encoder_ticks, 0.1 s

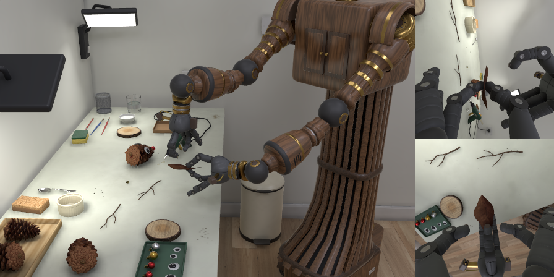R joints 58 -8 41 -4 -95 164, 746 -138 201, 8 2 -100, -92 -38 -8, 49, tips 0 -34 130, 23 102 130, 0 33 132, -23 103 129. L joints 42 -11 29 86 -55 67, 731 -104 157, 41 -90 -13, -2 -15 99, 0, tips 0 8 144, 23 -86 142, 0 -6 147, -23 -86 142. Torso joints 805. Camera 1637 986 860, -62 -68 -39, -74 67 0
2711,1952,2514,2006,968,3917,49,0,-34,130,23,102,130,0,33,132,-23,103,129,2521,1921,2377,3023,1426,2816,0,0,8,144,23,-86,142,0,-6,147,-23,-86,142,805

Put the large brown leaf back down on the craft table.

2710,1954,2479,2004,1008,3905,50,0,-34,130,23,103,129,0,34,132,-23,103,129,2521,1921,2376,3023,1426,2815,0,0,4,142,23,-85,142,0,1,143,-23,-85,142,805
